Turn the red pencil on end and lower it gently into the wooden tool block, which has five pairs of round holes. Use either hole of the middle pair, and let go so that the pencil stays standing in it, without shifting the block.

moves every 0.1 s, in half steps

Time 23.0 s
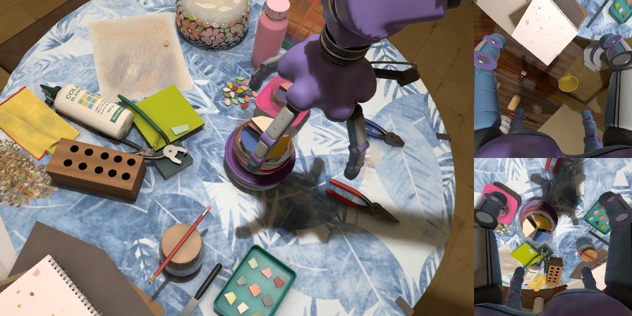C563 R539630335500600500427500432195t500390679i609500679m500609679r391500679 L440596231500600500573500568195t500610679i610500679m500390679r390500679

Rt500501500i499500500m500499500r501500500
R506502500t500512500i488500500m500488500r512500500
R515508499501498498500
R520512496t500510499i489500499m500489499r511500499
R520512496499498497500t500506499i490500499m500490499r510500499
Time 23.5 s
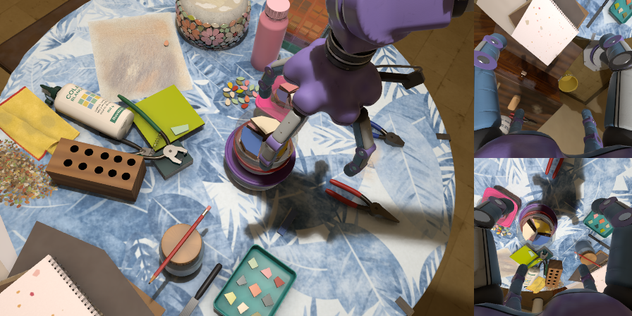C563 R542632334501600500428501431173t500403679i596500679m500596679r404500679 L440596231500600500573500568195t500610679i610500679m500390679r390500679

R522510497499496497500t500505500i489500500m500489500r511500500
R524512498t500506500i488500500m500488500r512500500
R514516490498496499500t500507500i487500500m500487500r513500500
R485524469488494511500t500508500i488500500m500488500r512500500
R459528448480492521500t500508500i488500500m500488500r512500500
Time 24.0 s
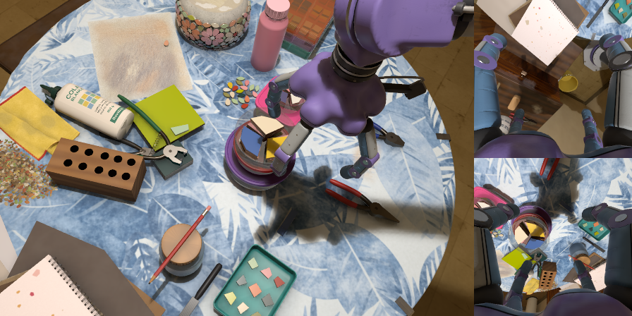C563 R543636329497600494431493428143t500414679i577500679m500577679r423500679 L440596231500600500573500569195t500610679i610500679m500390679r390500679

R449528438474490527500t500509500i488500500m500488500r512500500
R450524436474490527500t500509500i488500500m500488500r512500500
R449518434473490529500t500510500i488500500m500488500r512500500
R455512440474490527500t500510500i488500500m500488500r512500500
R466508459480494521500t500512500i488500500m500488500r512500500
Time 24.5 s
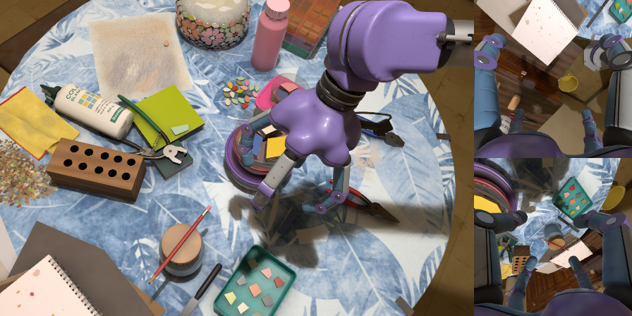C563 R530641313476592470443462427110t500429679i559500679m500559679r441500679 L440595231500600500573500568195t500610679i610500679m500390679r390500679

R472508476487496513500t500512500i488500500m500488500r512500500
R476508483493498508500t500512500i488500500m500488500r512500500
R476510483493498508500t500512500i495500500m500495500r505500500
R479510487494496506500t500512500i495500500m500495500r505500500
R475512492t500512500i497500500m500497500r503500500
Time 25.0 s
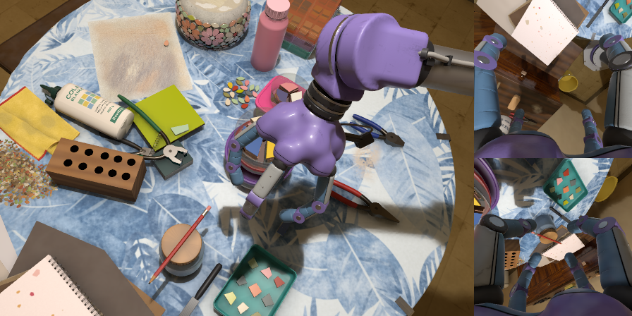C563 R524643308470588463449453428079t500449679i547500679m500547679r453500679 L440595231500600500573500568195t500610679i610500679m500390679r390500679

R469520498t500502499i493500498m500493498r507500498
R466526501501500498500t500501500i499500500m500499500r501500500
R465526503501498498500t500504499i495500499m500495499r505500499
R465526505t500513497i486500496m500486496r514500496
R458530505503498497500t500501501i501500501m500501501r499500501
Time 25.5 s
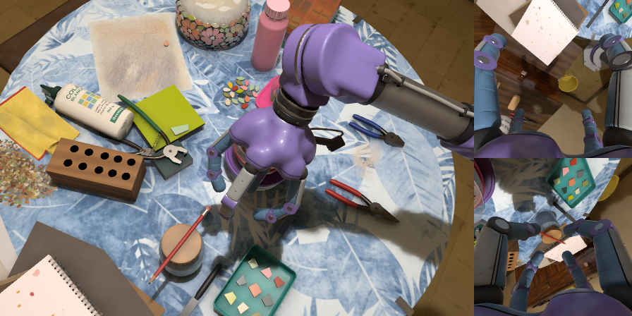C563 R515649309472588462449453428058t500459677i537500676m500536676r464500676 L440596231500600500573500568195t500610679i610500679m500390679r390500679

R445540506504498495500t500499502
R432548508504498495500t500496502
R447538505503498497500
R477516500
hold
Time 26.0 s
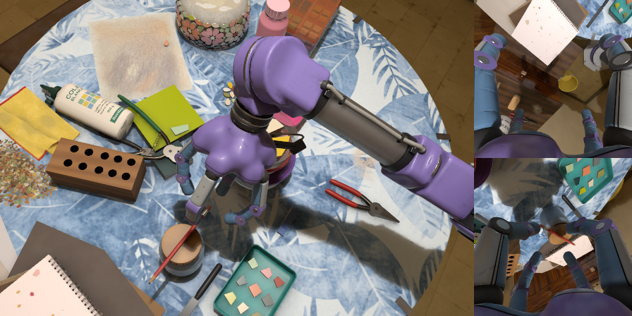C563 R504657310475589463449455426069t500456679i544500679m500544679r456500679 L440596231500600500573500568195t500610679i610500679m500390679r390500679

hold
hold
R494520498
R489538496500502500500
R489548494500502500500
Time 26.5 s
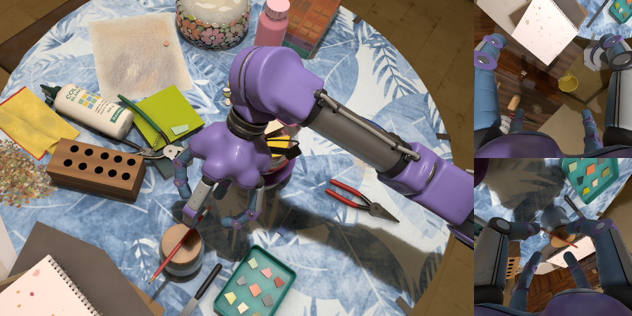C563 R502662309475589463449455427069t500456679i544500679m500544679r456500679 L440596231500600500573500568195t500610679i610500679m500390679r390500679

R494544494
R494536492
R496528494
R498518495
R501510498
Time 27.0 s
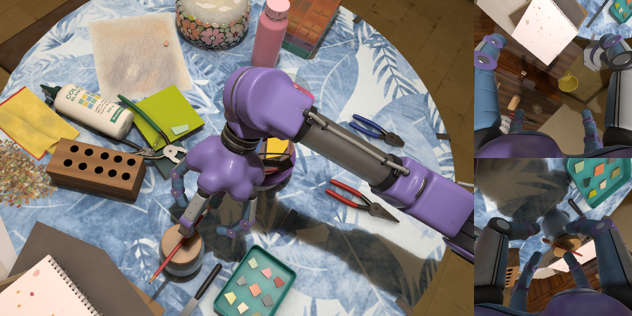C563 R501670308475590463449455427069t500456679i544500679m500544679r456500679 L440596231500600500573500568195t500610679i610500679m500390679r390500679

R500504500
hold
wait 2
Ri494500501r506500501
hold
hold
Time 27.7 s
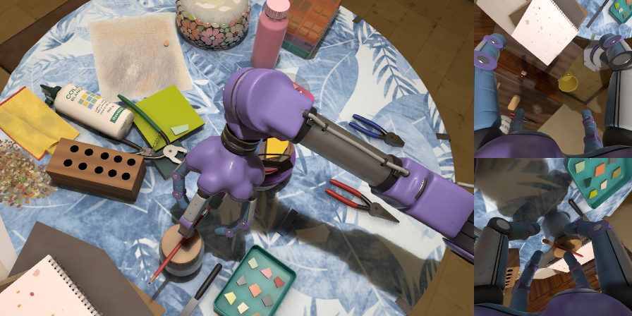C563 R501671308475590464449456427069t500456679i540500680m500544679r460500680 L440596231500600500573500568195t500610679i610500679m500390679r390500679

Ri494500501r506500501
Ri494500501r506500501
Ri494500501r506500501
Ri494500501r506500501
Ri494500501r506500501
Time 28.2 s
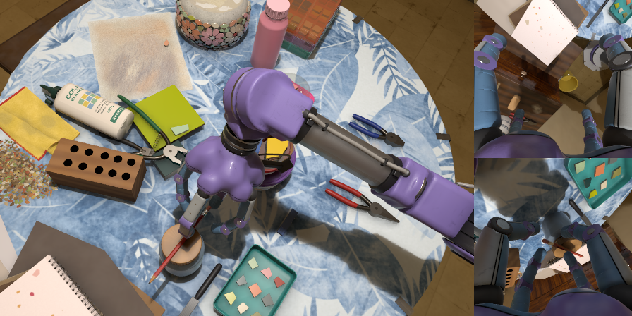C563 R501671308475590464449456426069t500456679i533500682m500544679r467500682 L440596231500600500573500568195t500610679i610500679m500390679r390500679

Ri494500500r506500500
Ri494500500r506500500
Ri494500500r506500500
Ri493500499r507500499
Ri492500498r508500498
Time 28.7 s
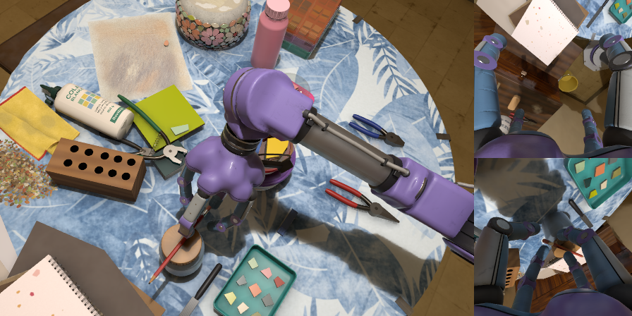C563 R501671308475590464449456426069t500456679i523500682m500544679r477500682 L440596231500600500573500568195t500610679i610500679m500390679r390500679

Ri491500497r509500497
Ri491500497r509500497
Ri491500497r509500497
Ri491500496r509500496
Ri491500496r509500496
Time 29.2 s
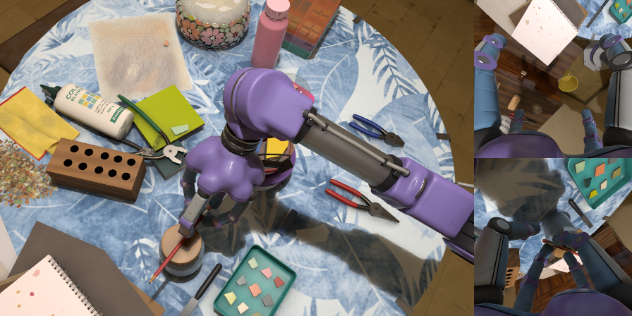C563 R501671308475590464449456426069t500456679i512500678m500544679r488500678 L440596231500600500573500568195t500610679i610500679m500390679r390500679

Ri490500495r510500495
hold
R500498500i489500494r511500494
R500492500i488501493r512501493
R500484500
R500478500
R497472501
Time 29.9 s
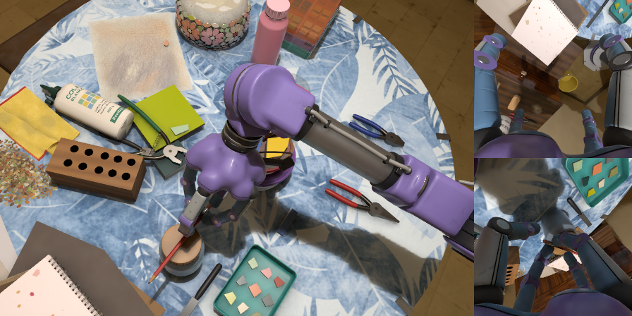C563 R501668308474590464449456426069t500456679i511501678m500544679r489501678 L440596231500600500573500568195t500610679i610500679m500390679r390500679

R489458502504494506500
R479446505509488511500
R468440508515484518500
R460444512520480522500
R457450513522476522500
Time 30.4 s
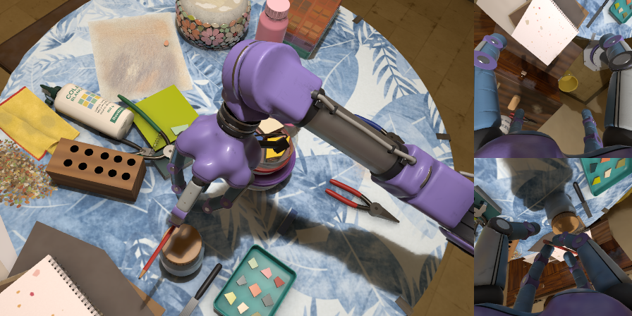C563 R496656310469590469460458419069t500456679i511501678m500544679r489501678 L440596231500600500573500568195t500610679i610500679m500390679r390500679

R459456515523476520500
R459464515524478521500
R461470516526480522500
R461476516527480520500
R462480519527478520500
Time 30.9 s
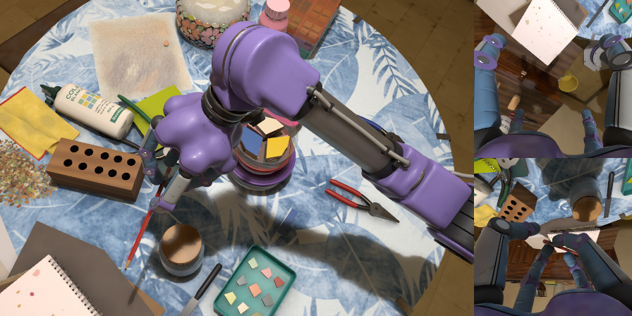C563 R483645315456588482488475404069t500456679i511501678m500544679r489501678 L440595231500600500573500568195t500610679i610500679m500390679r390500679

R462486519528478518500
R464490519530480517500
R464490517530480517500
R464492517530480517500
R466496518531480515500
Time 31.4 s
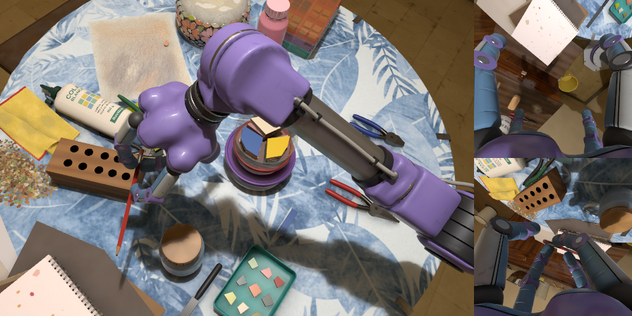C563 R473642320446584495511500401069t500456679i511501678m500544679r489501678 L440596231500600500573500568195t500610679i610500679m500390679r390500679

R466498518533480514500
R469498517533482514500
R469500517532482511500
R471502517532482511500
R471504517534482512500
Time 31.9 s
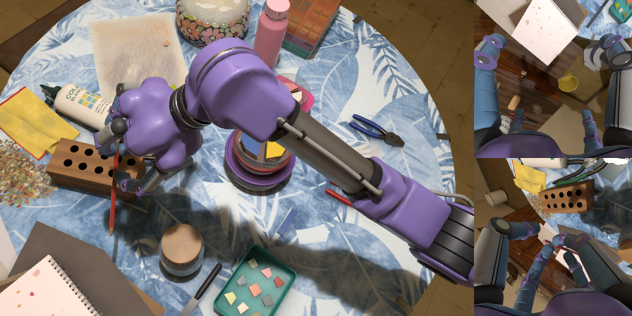C563 R464641325437578507527530409069t500456679i511501678m500544679r489501678 L440596231500600500573500568195t500610679i610500679m500390679r390500679

R473504516535482510500
R473504516535484508500
R474502514535484508500
R475504512535484508500
R476502513536484506500
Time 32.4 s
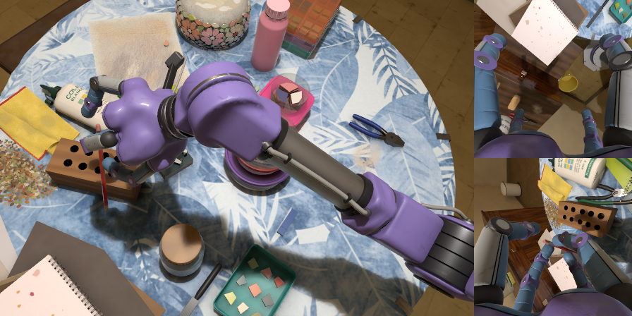C563 R457641330430569520537559428069t500456679i511501678m500544679r489501678 L440596231500600500573500568195t500610679i610500679m500390679r390500679

R476502513536484506500
R476502513537486504500
R476502513537486504500
R478502509537486504500
R480500510537486504500
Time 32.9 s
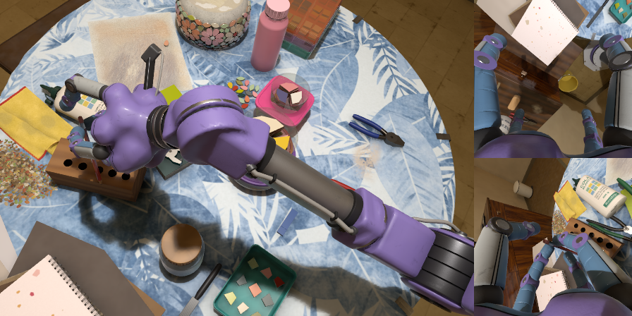C563 R450641334424558530544579458069t500456679i511501678m500544679r489501678 L440596231500600500573500568195t500610679i610500679m500390679r390500679

R485500507529490502500
R488500504521494501500
R494498500512498502500
hold
R500500500
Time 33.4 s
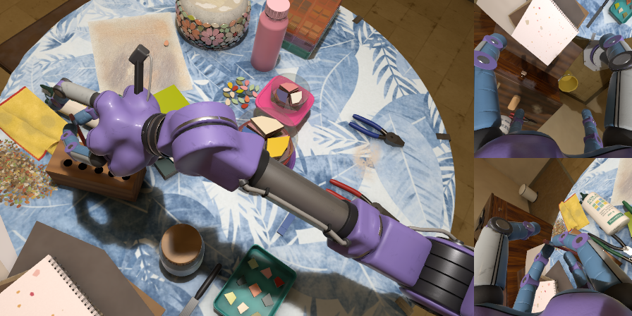C563 R447640335422551535545586474069t500456679i511501678m500544679r489501678 L440596231500600500573500568195t500610679i610500679m500390679r390500679

R499500502500500500500
hold
R500502500
R500506500
R500510500
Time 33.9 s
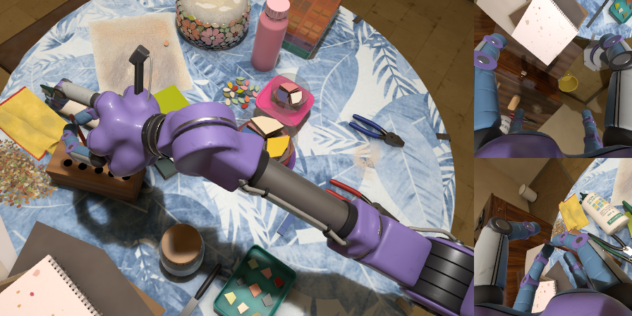C563 R447640335422551535545586474069t500456679i511501678m500544679r489501678 L440596231500600500573500568195t500610679i610500679m500390679r390500679

R500510500
R500510500
R500508500
R500510500
R500510500
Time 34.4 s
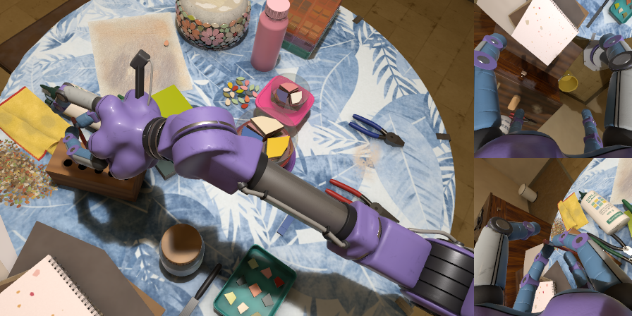C563 R447643335422551535545586474069t500456679i511501678m500544679r489501678 L440596231500600500573500568195t500610679i610500679m500390679r390500679

R500512500
R500512500
R500512500
R500512500
R500512500
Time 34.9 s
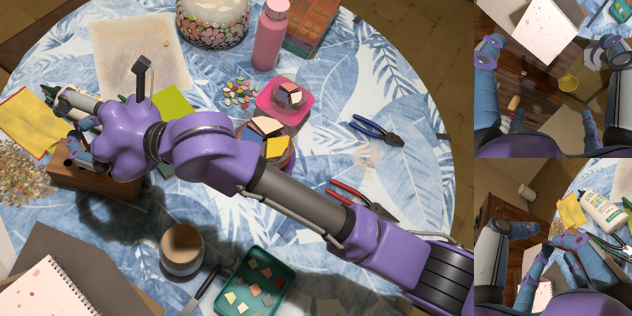C563 R447646335422551535545586474069t500456679i511501678m500544679r489501678 L440596231500600500573500568195t500610679i610500679m500390679r390500679

R500512500
R500512500
R500512500
R500512500
R500512500
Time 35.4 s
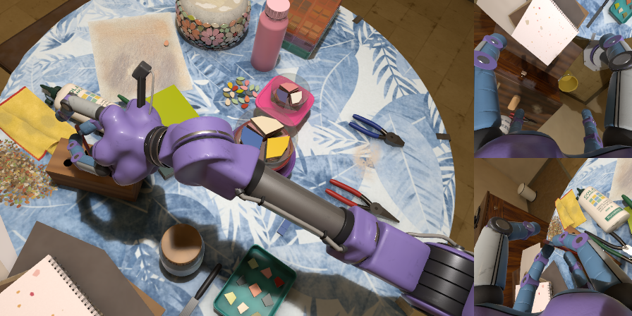C563 R447649335422551535545586474069t500456679i511501678m500544679r489501678 L440596231500600500573500568195t500610679i610500679m500390679r390500679

R500512500
R499510502
R499510502
R500510500
R501512498
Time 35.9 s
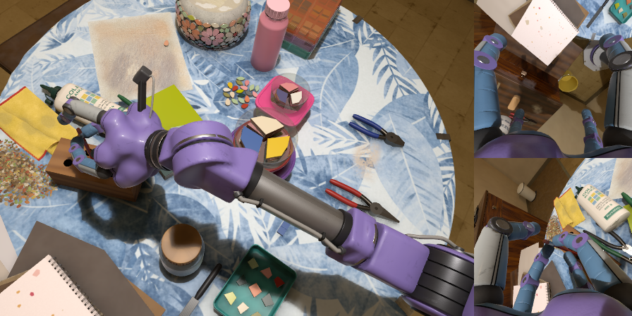C563 R447652335422551535545586474069t500456679i511501678m500544679r489501678 L440596231500600500573500568195t500610679i610500679m500390679r390500679

R500512500
R499512502
R499512502
R500510500
R500510500
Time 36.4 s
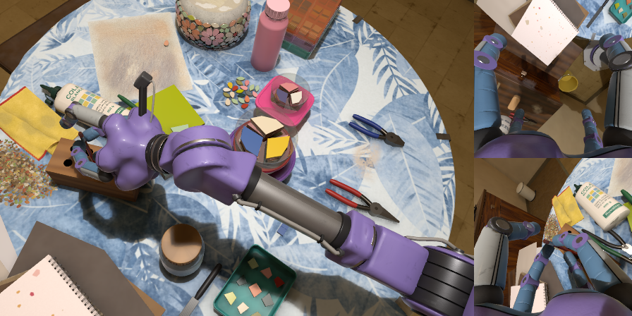C563 R447655335422551535545586474069t500456679i511501678m500544679r489501678 L440596231500600500573500568195t500610679i610500679m500390679r390500679

R500510500
R500512500
R500512500
R500500500
hold
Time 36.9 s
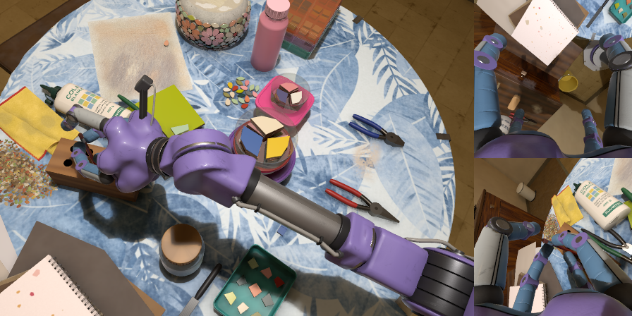C563 R447657335422551535544586474069t500456679i511499678m500544679r489499678 L440596231500600500573500568195t500610679i610500679m500390679r390500679

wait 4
Ri492500496r508500496
Ri496500498r504500498
Ri501500500r499500500
R502500501t500497500i502500500m500503500r498500500
R507496498t500495500i504500500m500505500r496500500
R513488494t500490500i521500501m500510500r479500501
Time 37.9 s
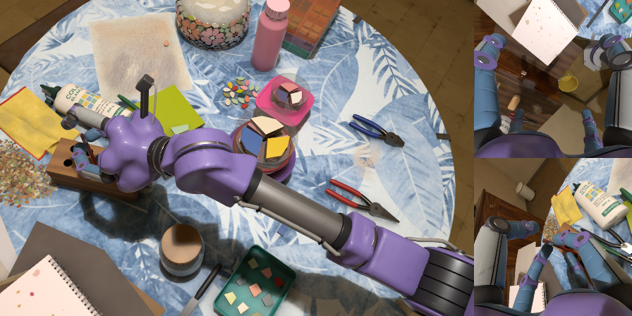C563 R448656335422551535545586474076t500452679i514500678m500548679r486500678 L440596231500600500573500568195t500610679i610500679m500390679r390500679

R525476488t500495500i531500500m500505500r469500500
R540466482t500501500m500499500
R552452478t500507500m500493500
R560444474t500507500
R560446474
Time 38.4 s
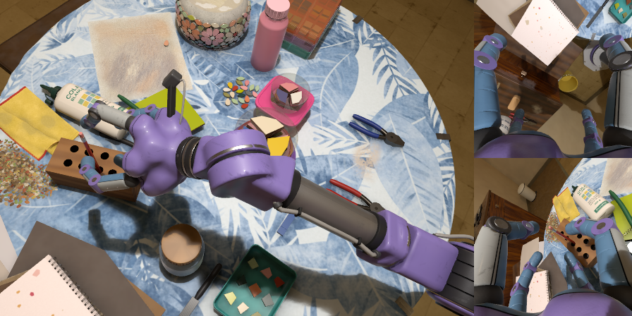C563 R459646330422551536544586474074t500453679i544500678m500547679r456500678 L440596231500600500573500568195t500610679i610500679m500390679r390500679

R550452477i501500501r499500501
R537464483
R527474488
R515486493
hold
